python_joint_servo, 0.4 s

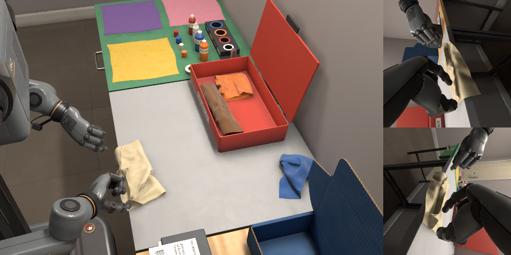R joints -52 51 -10 127 -69 23 32, 307 -195 55, 72 5 -70, 3 99 11, 19, tips 17 22 123, 26 70 124, 6 44 75, -13 40 67. L joints -52 24 -29 134 -149 20 87, 277 28 51, 71 8 -70, -22 97 -12, 18, tips 16 -23 124, 26 -70 125, 6 -44 75, -13 -40 67. Torso joints 690. Base. Camera 300 -844 971, 20 67 -72, 96 -28 1
right.servo_j([-0.905, 0.885, -0.169, 2.213, -1.209, 0.401, 0.556])
right.gripper.move(0.019)
right.move_thumb(0.017, 0.022, 0.123)
right.move_index(0.026, 0.070, 0.124)
right.move_middle(0.006, 0.044, 0.075)
right.move_ring(-0.013, 0.040, 0.067)
left.servo_j([-0.904, 0.423, -0.515, 2.334, -2.594, 0.353, 1.521])
left.gripper.move(0.018)
left.move_thumb(0.016, -0.023, 0.124)
left.move_index(0.026, -0.070, 0.125)
left.move_middle(0.006, -0.044, 0.075)
left.move_ring(-0.013, -0.040, 0.067)
torso.move(0.690)
base.move(0.000, 0.000, 0.000)

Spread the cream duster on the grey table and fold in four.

right.servo_j([-0.962, 0.946, -0.105, 2.297, -1.203, 0.380, 0.616])
right.move_thumb(0.017, 0.021, 0.123)
right.move_middle(0.006, 0.043, 0.075)
left.servo_j([-0.964, 0.396, -0.506, 2.423, -2.609, 0.416, 1.499])
left.move_thumb(0.016, -0.022, 0.124)
left.move_ring(-0.013, -0.040, 0.066)
